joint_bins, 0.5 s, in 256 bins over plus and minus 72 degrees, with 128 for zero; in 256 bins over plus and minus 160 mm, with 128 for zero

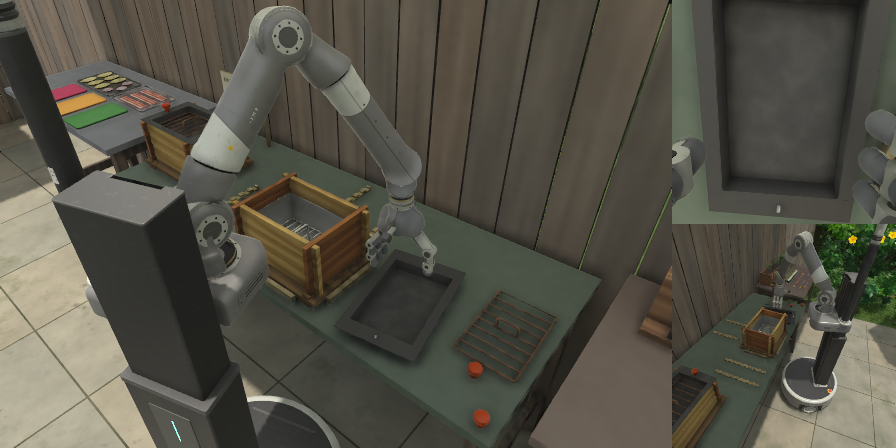R joints 25 33 -22 118 8 35 -149, 397 -336 172, -1 -6 -100, 14 99 -6, 116, tips 0 -71 176, 30 69 178, 0 68 178, -30 69 178. Torso joints 827. Base. Camera -545 -602 1016, 72 35 -59, 41 -91 -4

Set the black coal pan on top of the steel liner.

140 147 140 124 138 107 127 196 128 128 128 128 128 128 128 128 128 128 128 128 128 128 128 128
